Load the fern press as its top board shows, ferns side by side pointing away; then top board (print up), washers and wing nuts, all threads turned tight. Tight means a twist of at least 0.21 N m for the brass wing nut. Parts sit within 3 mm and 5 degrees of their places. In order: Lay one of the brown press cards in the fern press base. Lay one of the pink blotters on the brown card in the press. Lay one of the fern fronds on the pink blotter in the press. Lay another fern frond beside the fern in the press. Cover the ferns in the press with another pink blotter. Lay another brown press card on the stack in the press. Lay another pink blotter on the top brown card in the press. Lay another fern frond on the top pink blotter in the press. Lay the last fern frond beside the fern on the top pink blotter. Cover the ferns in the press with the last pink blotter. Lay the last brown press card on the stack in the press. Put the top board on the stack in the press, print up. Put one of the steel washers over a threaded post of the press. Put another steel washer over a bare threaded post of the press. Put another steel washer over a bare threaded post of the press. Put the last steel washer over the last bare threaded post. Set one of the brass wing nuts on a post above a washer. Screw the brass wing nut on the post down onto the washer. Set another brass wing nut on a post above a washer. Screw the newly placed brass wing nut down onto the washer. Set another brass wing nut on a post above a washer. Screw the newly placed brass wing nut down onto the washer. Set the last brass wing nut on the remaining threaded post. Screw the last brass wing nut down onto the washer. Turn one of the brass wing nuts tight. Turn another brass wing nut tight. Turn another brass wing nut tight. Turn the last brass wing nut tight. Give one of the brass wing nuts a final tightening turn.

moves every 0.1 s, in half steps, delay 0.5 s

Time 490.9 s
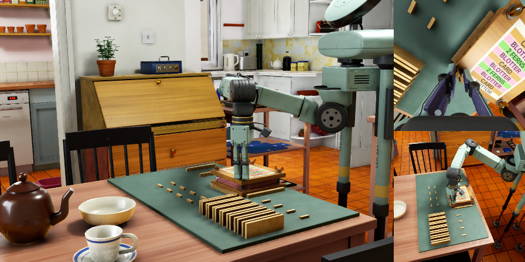C510 R534594599500600501534499594016e534537689

R500482500
R500464500
R505456504
R513460508500502500500
R530466518500508500500
R550474529500516500500
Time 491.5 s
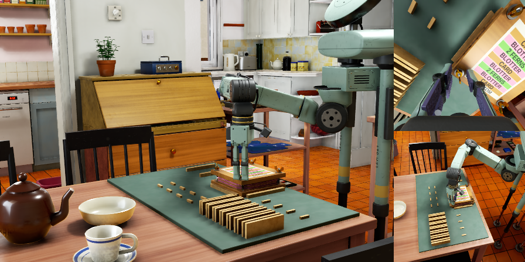C510 R534594599500600501534499594030e534538689

R581486546500528500500
R603496560500540500497e515498553
R604504561500540500500e513506550
R590510554499534498500e514502541
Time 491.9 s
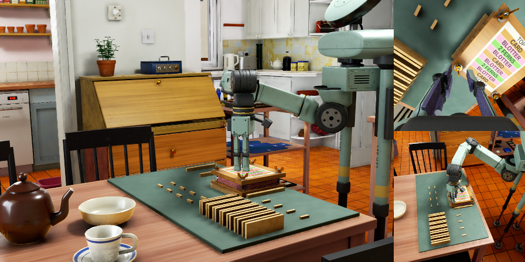C510 R535587600500600500534500594030e535534690

R564520538500522497500e511498526
R538526522
R516518508
hold
